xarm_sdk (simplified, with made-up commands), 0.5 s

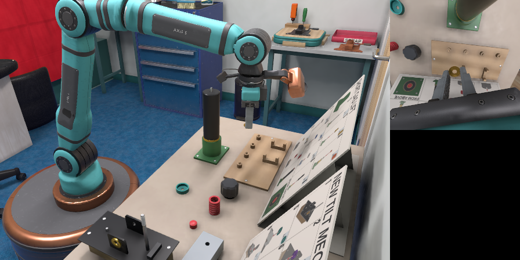R 773 -141 163, 1 0 -100, -3 100 0, 22. Camera 781 -970 606, -18 85 -50, 98 19 -3
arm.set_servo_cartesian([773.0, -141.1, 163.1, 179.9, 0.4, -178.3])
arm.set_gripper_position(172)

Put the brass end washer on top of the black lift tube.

arm.set_servo_cartesian([696.4, -109.5, 262.1, 180.0, 0.4, -185.0])
arm.set_gripper_position(4)
